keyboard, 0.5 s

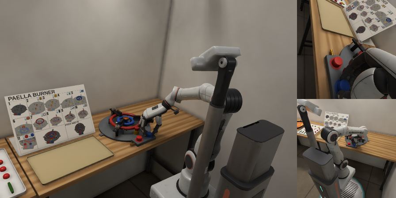R 92 718 1184, 1 100 2, -100 1 -4, 22, tips 21 44 176, 34 88 178, 6 86 176, -14 61 79, -31 59 72. Base. Camera 760, 5 39 92, 99 -12 0

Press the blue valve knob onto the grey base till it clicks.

> r5 x5 thumb -5 -49 22 index 4 25 10 middle -2 21 10
